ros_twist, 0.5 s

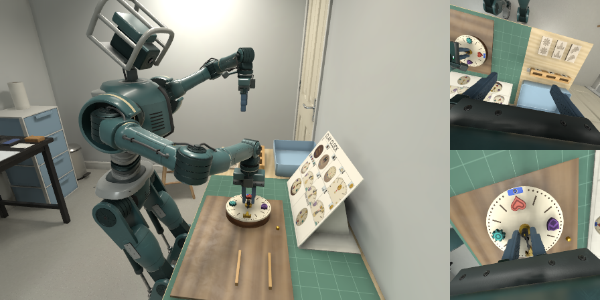R 461 -82 873, 0 0 -100, 100 -3 0, 22. L 419 225 1158, 0 0 -100, 0 100 0, 110. Base. Camera 490 -903 1420, -13 91 -39, 99 14 -1

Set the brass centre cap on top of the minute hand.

right_twist: {linear: {x: 0.055, y: -0.040, z: 0.071}, angular: {x: 0.00, y: 0.00, z: 0.01}}
right_gripper: {position: 0.025}
left_twist: {linear: {x: 0.000, y: 0.000, z: 0.000}, angular: {x: 0.00, y: 0.00, z: 0.00}}
left_gripper: {position: 0.110}
cmd_vel: {linear: {x: 0.000, y: 0.000}, angular: {z: 0.000}}
